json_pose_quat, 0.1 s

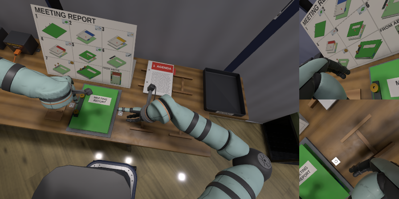R 397 -79 118, 0 94 -34, 0 -34 -94, 81, tips 13 -10 103, 18 89 104, 3 90 105. L 453 138 126, -1 0 -100, -84 -54 1, 78, tips 13 6 104, 18 -84 105, 3 -85 105. Base. Camera 212 -136 679, 43 -5 -90, 12 -99 12
{"right": {"position": [0.397, -0.079, 0.118], "rotation": [0.574, -0.819, 0.000, -0.002], "gripper": 0.081, "thumb": [0.013, -0.010, 0.103], "index": [0.018, 0.089, 0.104], "middle": [0.003, 0.090, 0.105]}, "left": {"position": [0.453, 0.138, 0.126], "rotation": [0.001, 0.879, -0.478, -0.003], "gripper": 0.078, "thumb": [0.013, 0.006, 0.104], "index": [0.018, -0.084, 0.105], "middle": [0.003, -0.085, 0.105]}, "base": [0.000, 0.000, 0.000]}

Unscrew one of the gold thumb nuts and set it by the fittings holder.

{"left": {"position": [0.465, 0.137, 0.100], "rotation": [-0.001, 0.859, -0.513, -0.001], "gripper": 0.054, "thumb": [0.013, -0.008, 0.105], "index": [0.018, -0.071, 0.106], "middle": [0.003, -0.073, 0.105]}}
